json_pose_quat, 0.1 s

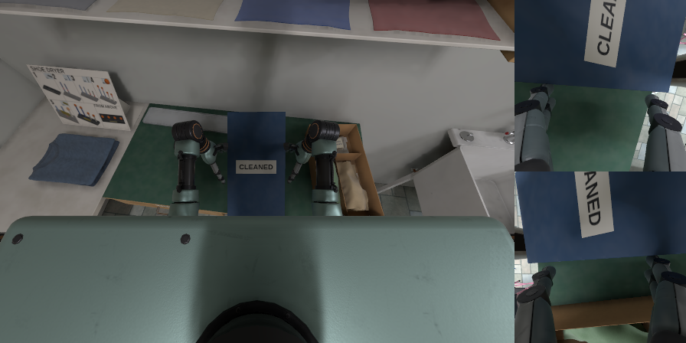R 442 -140 156, 0 28 -96, 100 -7 -2, 126, tips 0 -75 146, 12 73 147, -12 74 147. L 441 149 154, 0 -29 -96, -100 -7 3, 126, tips 0 75 146, 12 -74 147, -12 -74 146. Base. Head 0 66. Camera 113 0 819, 41 0 -91, 0 -100 0
{"right": {"position": [0.442, -0.140, 0.156], "rotation": [0.105, -0.725, -0.673, -0.098], "gripper": 0.126, "thumb": [0.000, -0.075, 0.146], "index": [0.012, 0.073, 0.147], "middle": [-0.012, 0.074, 0.147]}, "left": {"position": [0.441, 0.149, 0.154], "rotation": [0.109, 0.725, -0.673, 0.097], "gripper": 0.126, "thumb": [0.000, 0.075, 0.146], "index": [0.012, -0.074, 0.147], "middle": [-0.012, -0.074, 0.146]}, "base": [0.000, 0.000, 0.000], "head": [0.000, 1.149]}

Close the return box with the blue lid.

{"right": {"rotation": [0.105, -0.724, -0.675, -0.098], "thumb": [0.000, -0.074, 0.146], "index": [0.012, 0.075, 0.146], "middle": [-0.012, 0.074, 0.146]}, "left": {"position": [0.441, 0.148, 0.154], "rotation": [0.109, 0.724, -0.675, 0.098]}, "base": [0.000, -0.001, 0.000]}
